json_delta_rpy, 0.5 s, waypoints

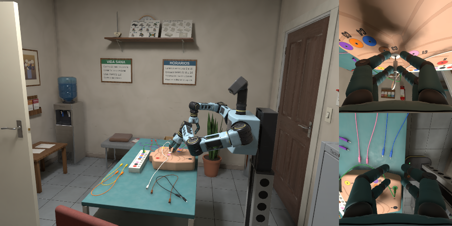R 365 -322 197, 0 -8 -100, -100 0 0, 23, tips 18 -20 131, 19 20 131, -19 20 131, -19 -19 131. L 508 -124 108, 45 -18 -87, 31 95 -4, 17, tips 19 17 131, 19 -17 131, -19 -11 130, -19 10 130. Base. Camera 300 1440 693, 15 -97 -19, -99 -16 2

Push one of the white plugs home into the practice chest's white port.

{"right": {"position": {"x": -0.3, "y": -0.2, "z": 0.0}, "rotation": {"roll": 0.0, "pitch": -0.2, "yaw": 0.1}, "thumb": {"thumb_x": 0.0, "thumb_y": -0.3, "thumb_z": 0.2}, "index": {"index_x": 0.0, "index_y": 0.3, "index_z": 0.0}, "middle": {"middle_x": 0.0, "middle_y": 0.3, "middle_z": 0.1}, "ring": {"ring_x": 0.0, "ring_y": -0.3, "ring_z": -0.2}}, "left": {"position": {"x": 0.4, "y": -0.1, "z": -6.6}, "rotation": {"roll": 0.0, "pitch": 0.0, "yaw": -0.1}, "index": {"index_x": 0.0, "index_y": -0.1, "index_z": -0.1}, "middle": {"middle_x": 0.0, "middle_y": 16.4, "middle_z": -8.4}, "ring": {"ring_x": 0.0, "ring_y": -15.2, "ring_z": -7.8}}, "base": {"forward": -0.2, "left": -0.3, "turn_left": 0.0}}
